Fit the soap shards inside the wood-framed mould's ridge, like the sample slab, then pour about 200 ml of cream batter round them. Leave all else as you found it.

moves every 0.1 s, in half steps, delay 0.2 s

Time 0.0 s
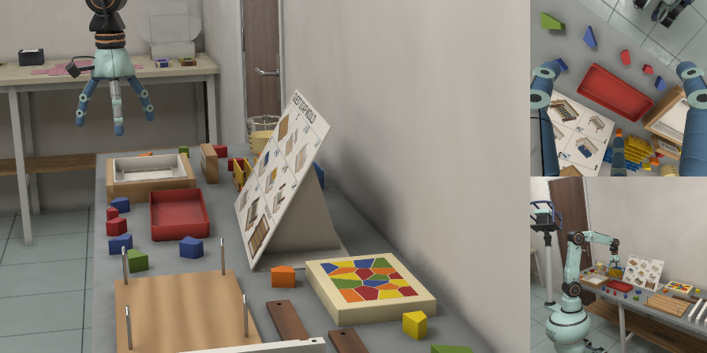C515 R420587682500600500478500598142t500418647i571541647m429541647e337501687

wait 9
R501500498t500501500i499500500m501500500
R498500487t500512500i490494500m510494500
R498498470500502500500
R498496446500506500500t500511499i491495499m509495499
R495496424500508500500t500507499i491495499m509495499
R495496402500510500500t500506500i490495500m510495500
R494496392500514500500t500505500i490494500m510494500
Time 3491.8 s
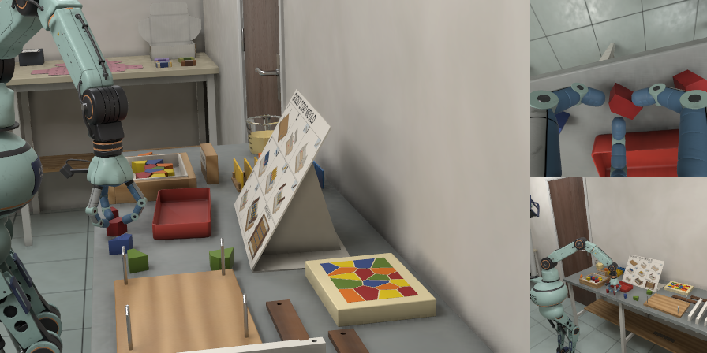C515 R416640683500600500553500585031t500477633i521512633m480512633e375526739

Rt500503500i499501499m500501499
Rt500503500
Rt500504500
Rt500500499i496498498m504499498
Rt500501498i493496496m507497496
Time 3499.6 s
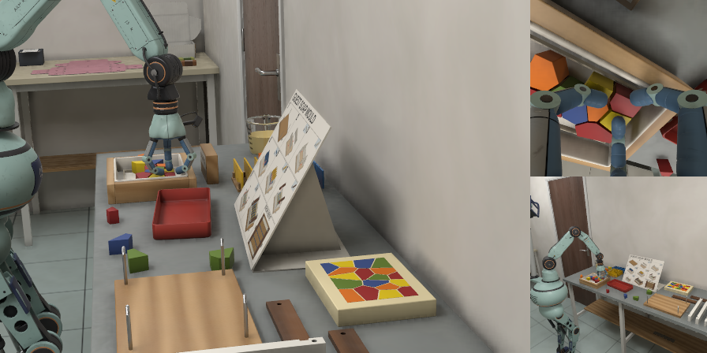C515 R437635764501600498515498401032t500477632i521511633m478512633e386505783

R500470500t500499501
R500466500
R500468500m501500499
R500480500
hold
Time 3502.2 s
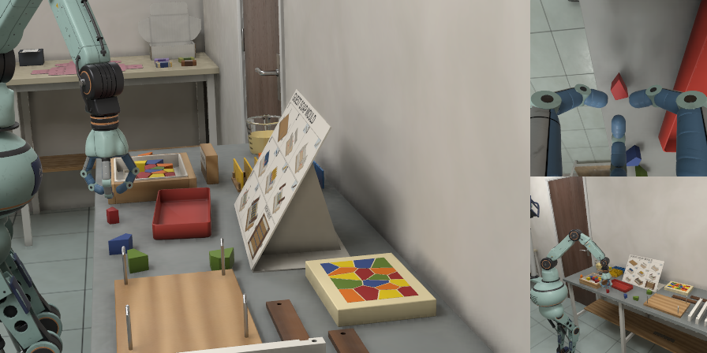C515 R411632705500600501591500459029t500477632i519511633m481511633e372509752

hold
hold
R501508498498498499500
R501514496
R501518498499498502500
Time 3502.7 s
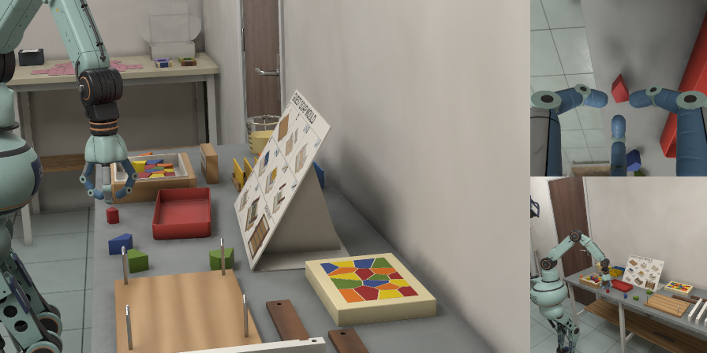C515 R410635705500600500592500461029t500477632i519511633m481511633e373510751

R500518500
R500516500
R500514500
R500512500
R500508500
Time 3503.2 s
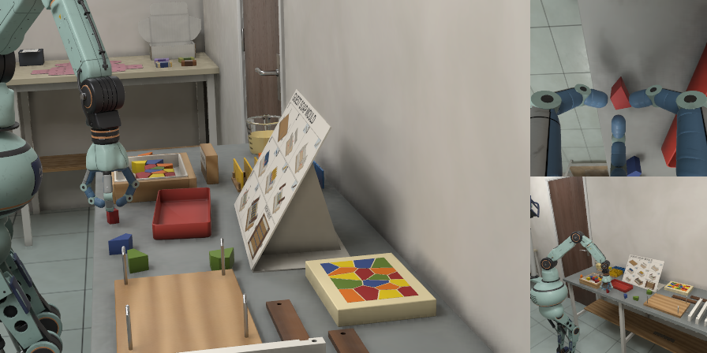C515 R411640704500600500592500462029t500477632i519511633m481511633e375513750

hold
hold
Rt500505500i496497500m505497500
hold
Rt500505500i496497500
Rt500504501i495497500m505497500
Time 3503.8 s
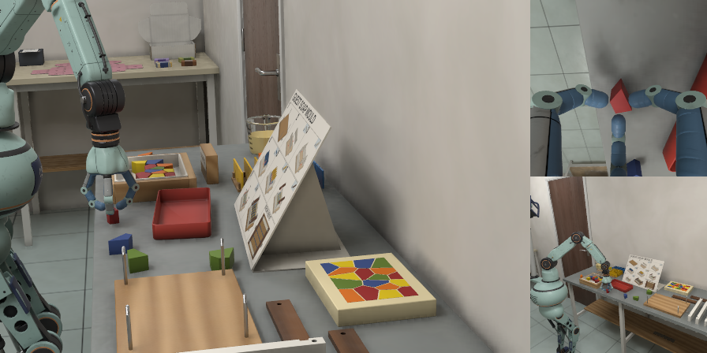C515 R411641704500600500592500462022t500481632i517510633m484509633e375514749

Rt500503500i495498500m505497500
Rt500500499i498499498m503499498
Rt500502497i495497495m505497495
Ri494497495m506497495
hold
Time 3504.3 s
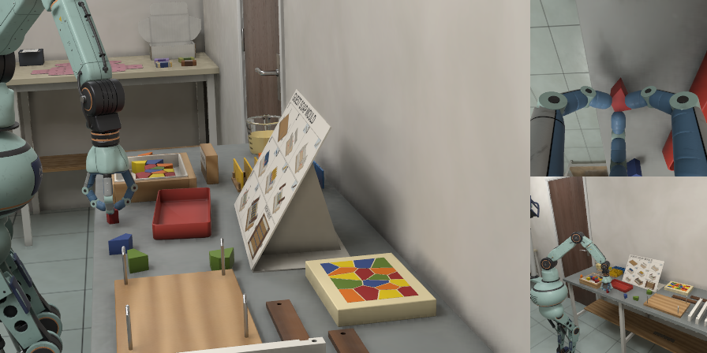C515 R411640704500600500592500462019t500482633i515508633m485508633e375514749

Ri495498497
R500498500
R500496500
R500490500
R500482500
R500476500
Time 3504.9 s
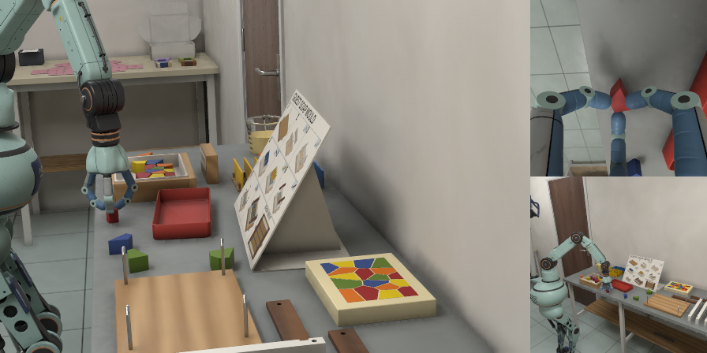C515 R411639704500600500592500462019t500482632i515508633m485508633e375513750

R500470500
R500466500
R500468500
R500478500
hold
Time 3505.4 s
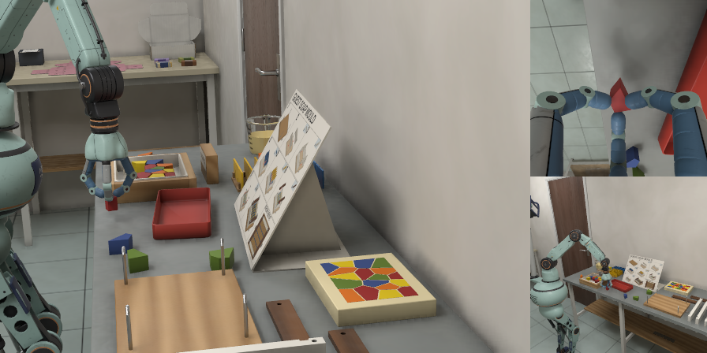C515 R410632705500600500592500462019t500482632i515508633m485508633e373509752

hold
hold
R501486503
R502468505500502500500
R505456515500504500500
R509450527500506500500
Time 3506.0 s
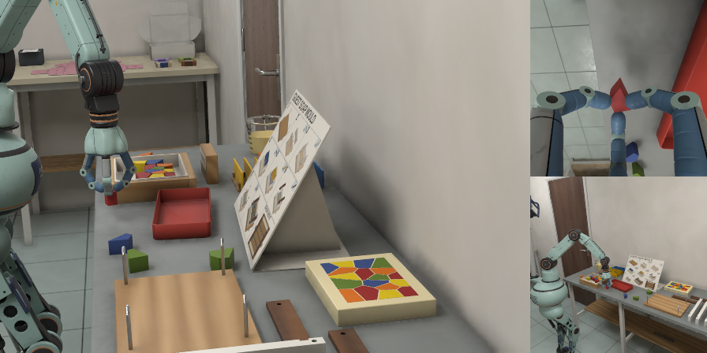C515 R411628705500600500592500461019t500482632i515508633m485508633e371506754

R516454540500506500500
R518464551500508500500
R524474564500508500500
R526482575500510500500
R531490590502514501500
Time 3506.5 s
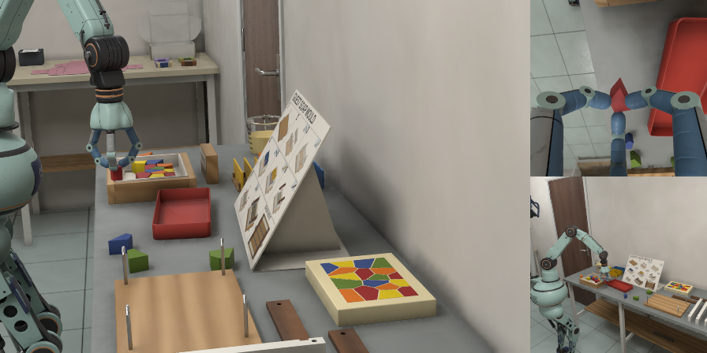C515 R414617715500600499590500456019t500482632i515508633m485508633e369498764

R536498600502516501500
R539506605500516500500
R542508613500518500500
R541510617502518501500
R541510617502518501500
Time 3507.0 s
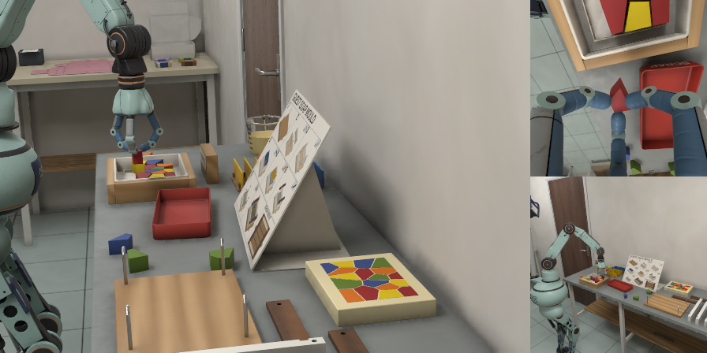C515 R424616742500600499583500444019t500482632i515508633m485508633e372494778

R541514610500516500500
R536518600500514500500
R528528582502510501500
R521536561503508499500
R513536534
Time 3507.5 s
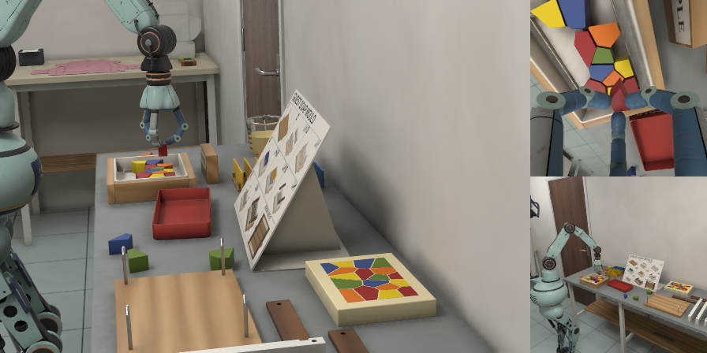C515 R434620772498600499573500432019t500482632i515508633m485508633e378497790

R507532517500502500500
R502518505500502500500
Ri496497497m505497496
hold
hold
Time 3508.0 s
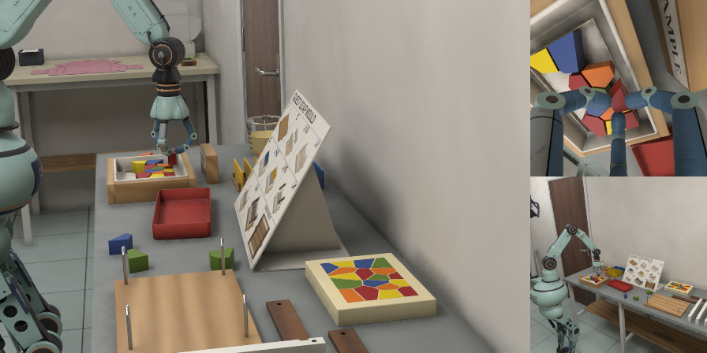C515 R437627779498600499571500429019t500482632i515508633m485508633e382500792

R500504500501498498500
R498506499
R498510499
R500514500
R497516501
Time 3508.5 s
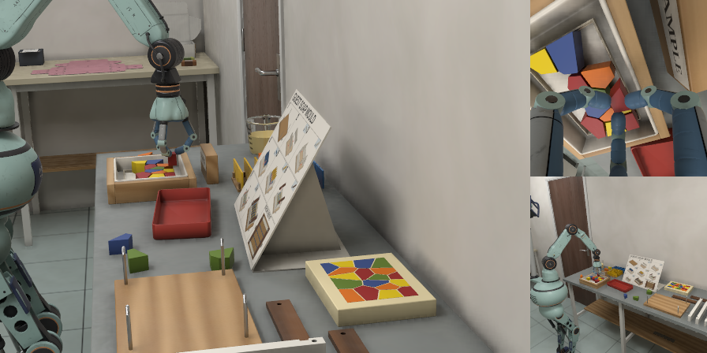C515 R436628778499600499571500430019t500481632i516508633m486508633e383500791

R494516500
R492516497
R492516497
R492512497
R496508499
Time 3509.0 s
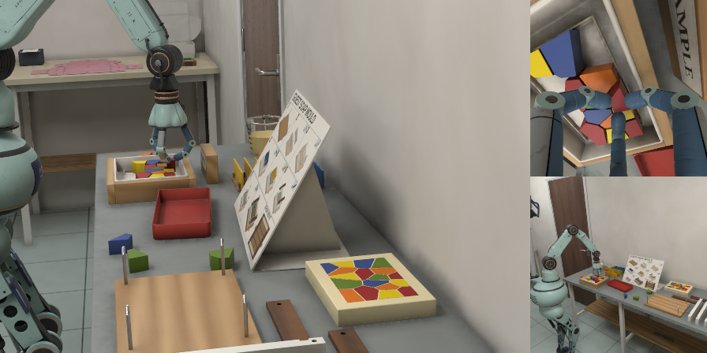C515 R435633778499600500571500430019t500481632i516508633m486508633e384502791

R500508500
R502508501
R502506501
R502504501i496498498m503497498
Rt500501499i499499499m501499499
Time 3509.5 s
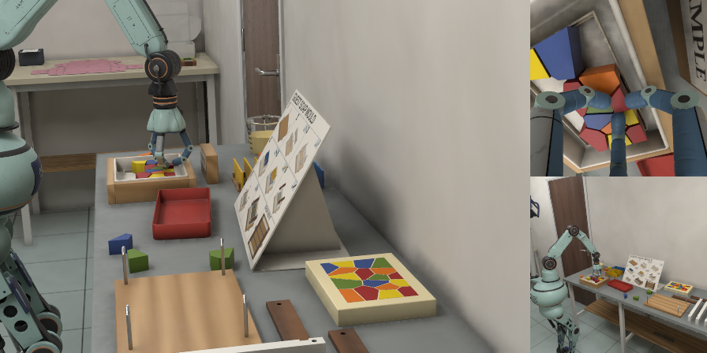C515 R435635778499600500571500430019t500481632i516508633m486508633e385503790

R500502500t500499500i501501500m499501500
Rt500498500i502501500m498502500
Rt500498500
Rt500499500
R500500500i502501501
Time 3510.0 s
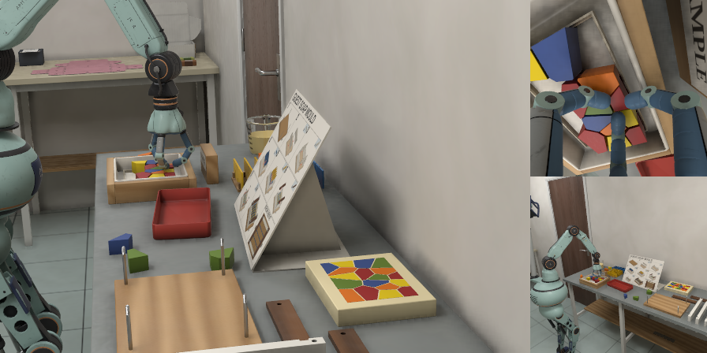C515 R435636778500600500571500430021t500480633i516508632m484509633e386503790

R500494500i503501501
R500488500
R500478500i501501501m499500500
R500470500i500501500
R501466498
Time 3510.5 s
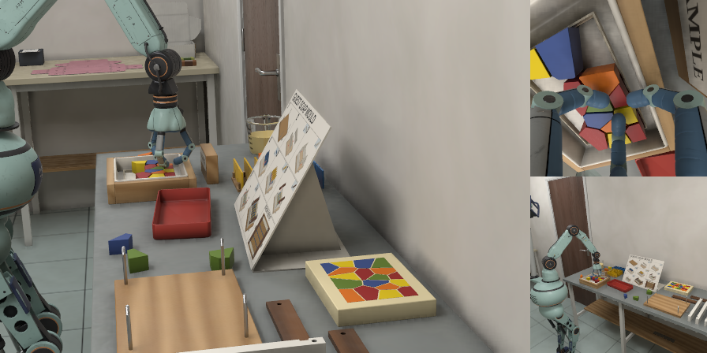C515 R435633778499600500571500430024t500479632i518509633m483510633e384502791

R501468498
R502480501m500501500
hold
hold
hold
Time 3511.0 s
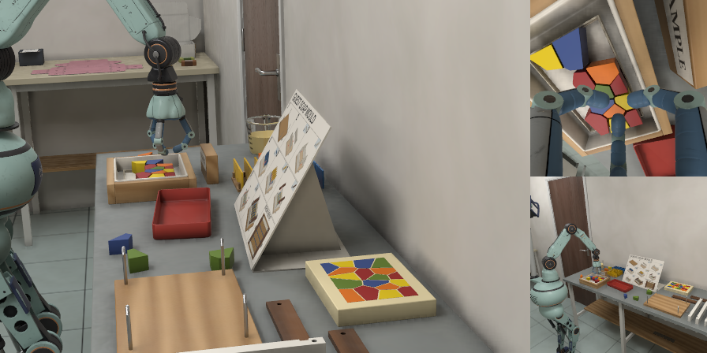C515 R435627778500600500571500430024t500479632i518509633m483510633e381499791

R504488501t500494500i505504500m494503500
R510476508500502500500
R523474519500506500500
R538478531500508500500
R559488543500512500500
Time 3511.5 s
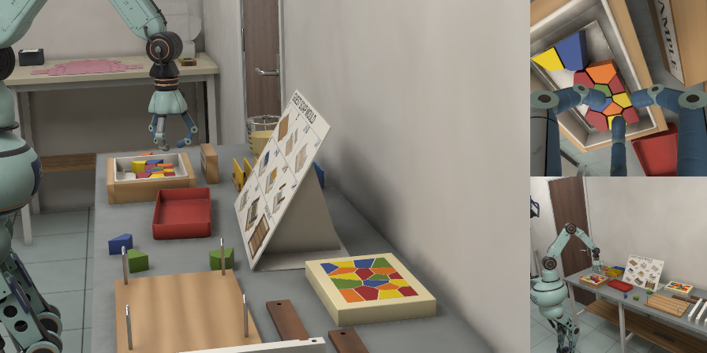C515 R436623779500600500570500429034t500474633i521512633m478513633e380498792

R574500554500516500500
R586506563500520500500
R592510569501524498500
R594512570501526498500
R592512569501526498500
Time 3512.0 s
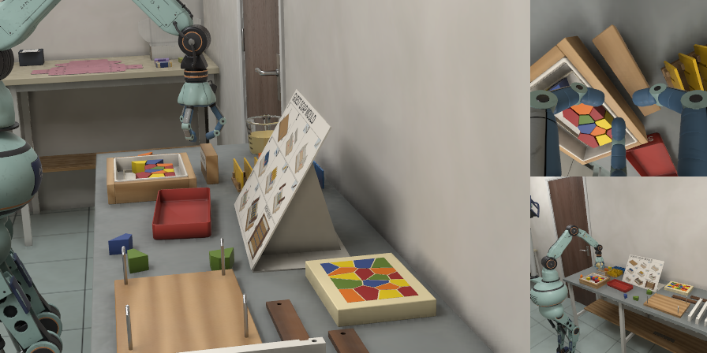C515 R458622796499600499557500418037t500473632i523513633m477513633e390507800

R593512572501526498500
R592512569501524498500
R584516562501522498500
R574520554501518498500
R562528546501514498500
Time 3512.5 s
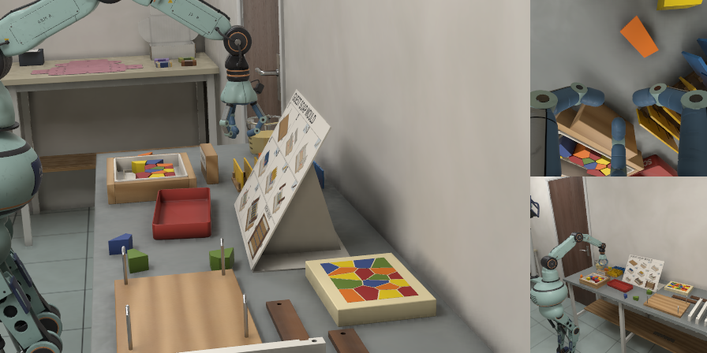C515 R483625814499600500536500407037t500473632i523513633m477513633e404529808

R545534533501510498500
R529536521501506498500
R514530509
R506516502501502498500
R502506501
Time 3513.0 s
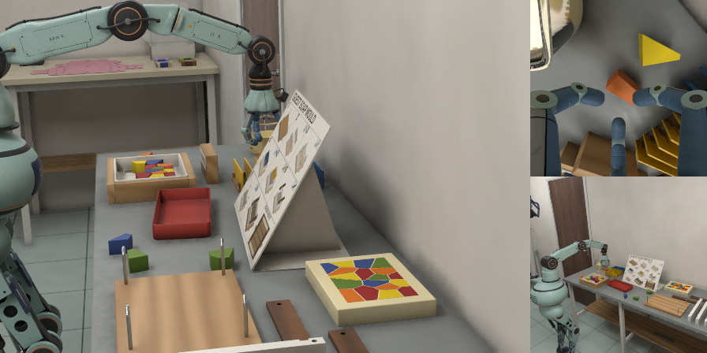C515 R493633823499600500528500404037t500473632i523513633m477513633e410548812

R500500500
hold
hold
R500506500
R500514500
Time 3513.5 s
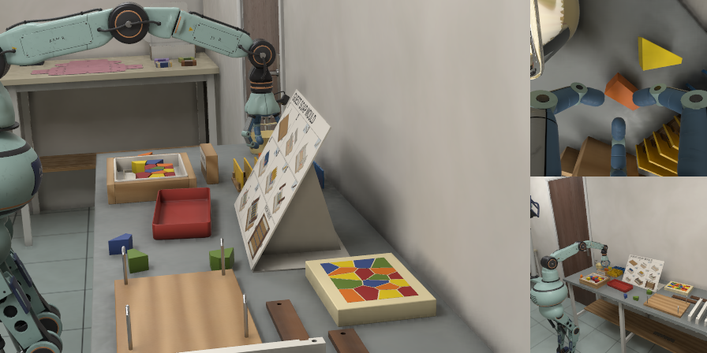C515 R494634823500600500527500404037t500473632i523513633m477513633e411550812

R499520502
R499520502
R500518500
R500514500
R500510500
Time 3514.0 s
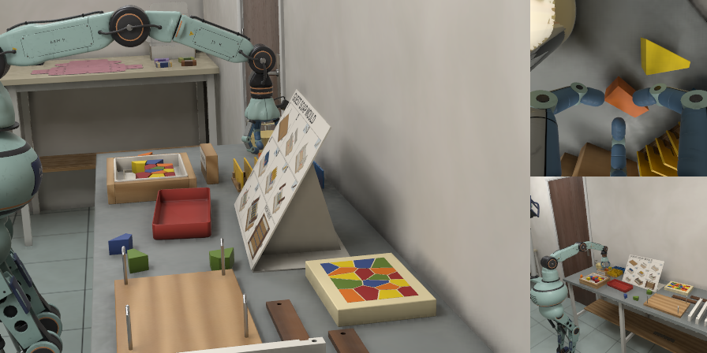C515 R494639823500600500527500404037t500473632i523513633m477513633e411552812

R500508500
hold
hold
Rt500506500i496497500m505497500
hold
Ri496497500
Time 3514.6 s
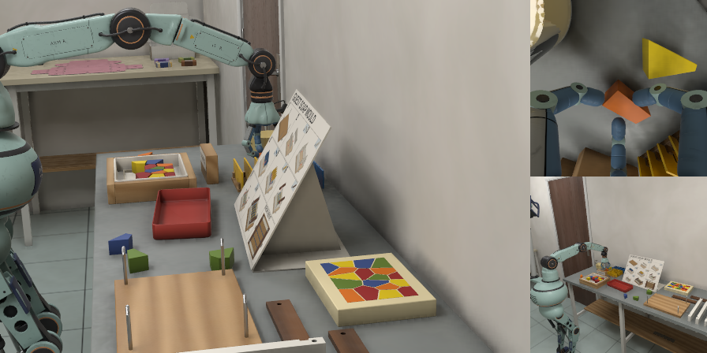C515 R494640823500600500527500404037t500474632i523513633m477513633e411553812

Rt500503500i495498500m505497500
Rt500503500i499500500m501500500
Rt500499499i498499498m503499498
Rt500501498i495497497m506498496
Ri494496496m506497496
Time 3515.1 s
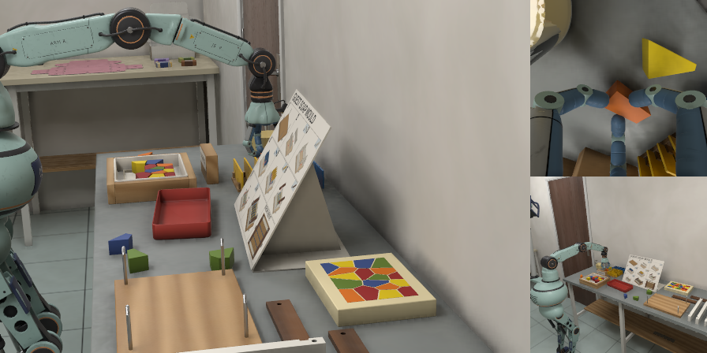C515 R494640823500600500527500404027t500480633i519511633m481511634e411553812

Ri494498497
hold
Rt500502499
R500496500
R500492500
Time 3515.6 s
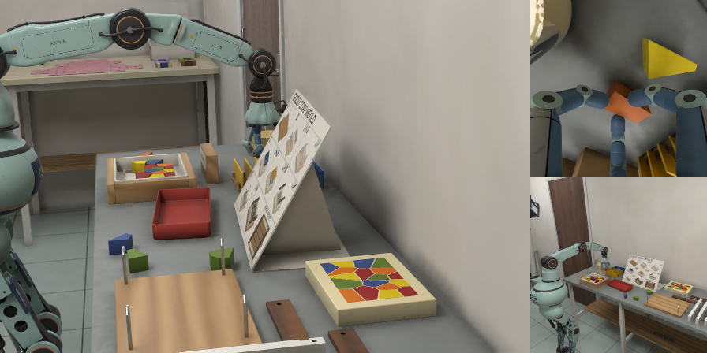C515 R494640823500600500527500404027t500479632i520509633m481510633e411553812

R500486500
R500480500
R500470500
R500466500t500499500i495500498m505499498
R500468500
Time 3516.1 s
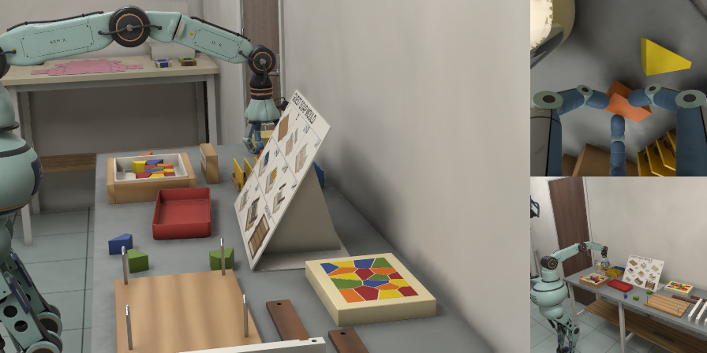C515 R494637823500600500527500404026t500480632i520509633m481510633e411550812

R500474500
R500484500t500501500i495499498
Rt500501499m505498497
Rt500502499i494498497m506498497
hold
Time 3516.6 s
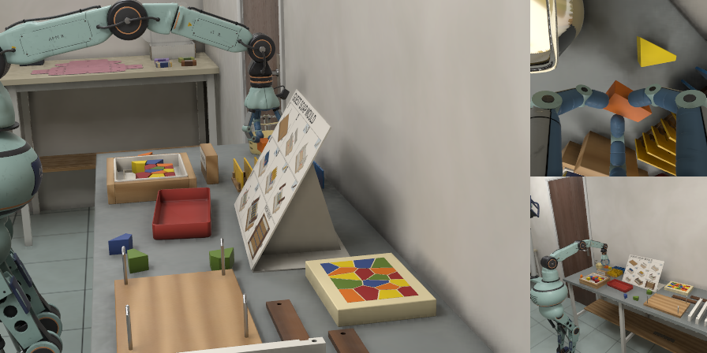C515 R494630823500600500527500404027t500479632i520510633m481509633e410547812

R500498500
R499484497501494498500
R497468497501486498500
R487454489500476500500
R477448481500466500500
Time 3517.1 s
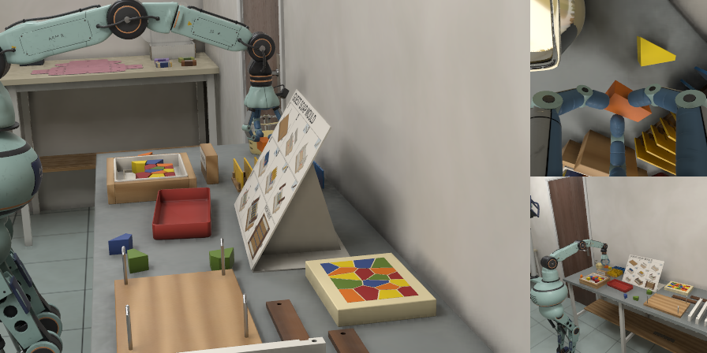C515 R493629823500600500529500404026t500479631i520510633m481509633e410546812

R462450469500458500500
R449460458500450500500
R440470449500440500500
R433480444500432500500
R428490440500424500500
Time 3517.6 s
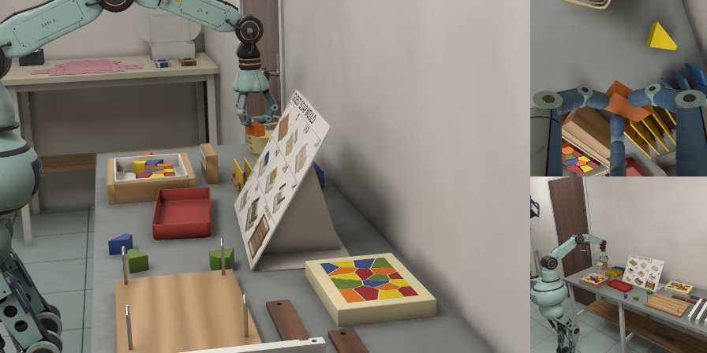C515 R485617816501600501560500420026t500479631i520509633m481509633e403527809

R426496439500418500500
R428502440499416497500
R430504441499414497500
R431504443498416499500
R431504443498414499500
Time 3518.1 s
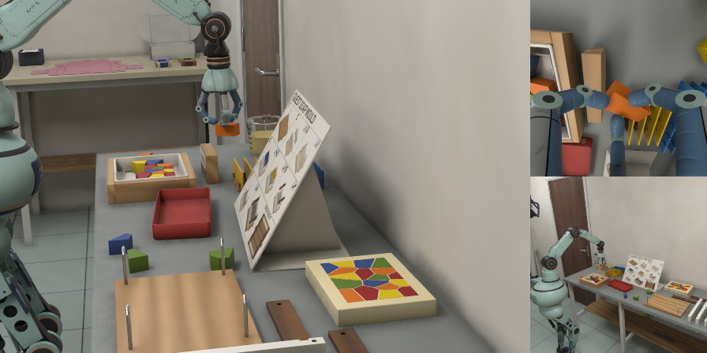C515 R464615798503600501599497488026t500479631i520509633m481509633e388505800

R432504446498414499500
R431506443498414499500
R431506443498416499500
R431504443499416497500
R428504440497416497500
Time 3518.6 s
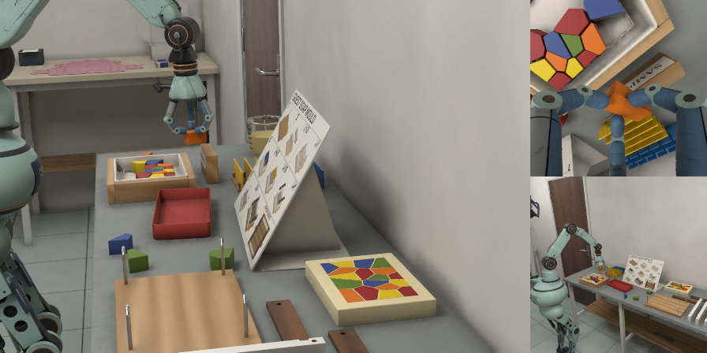C515 R445616782504600502577496564026t500479631i520509633m481509633e378496793

R421506436497416497500
R418510432497418497500
R418514432496422499500
R430526441496434499500
R446536455498450499500
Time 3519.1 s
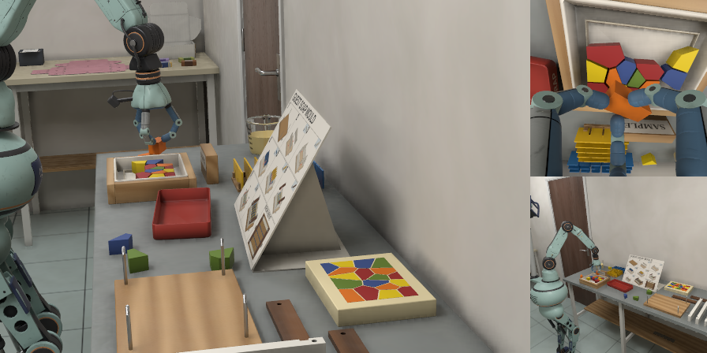C515 R424618765505600504510496599026t500479631i520509633m481509633e369491785

R467538473498466499500
R488532487498480499500
R495520496
hold
hold
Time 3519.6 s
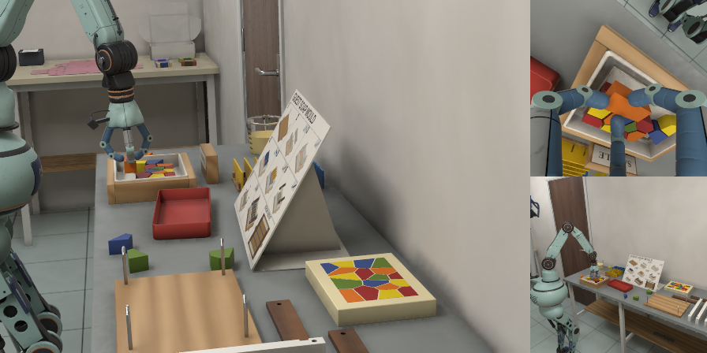C515 R414627756505600504475497597026t500479631i520509633m481509633e370493779

hold
R500502500499498504500
R500506500500498506500
R499512502
R502514501
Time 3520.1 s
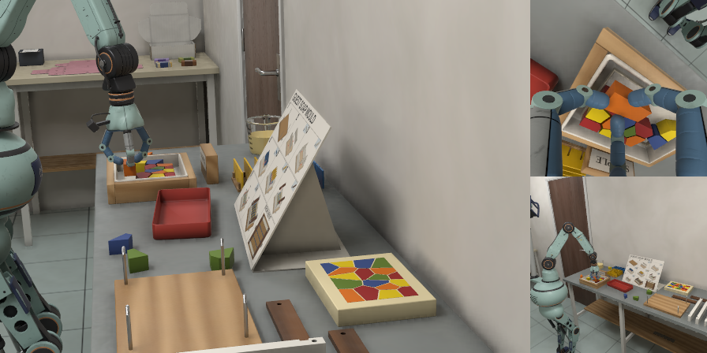C515 R414628756502600503474497596026t500479631i520509633m481509633e371494779

R502516501
R502516501
R501516503
R504514501
R504510501
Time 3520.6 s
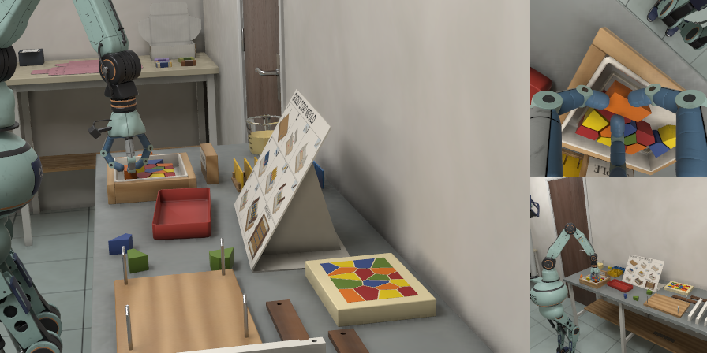C515 R414633757502600504474497596026t500479631i520509633m481509633e374497778

R502508501
R500506500
R498506499
hold
R500504500t500501500i495499498m505499498
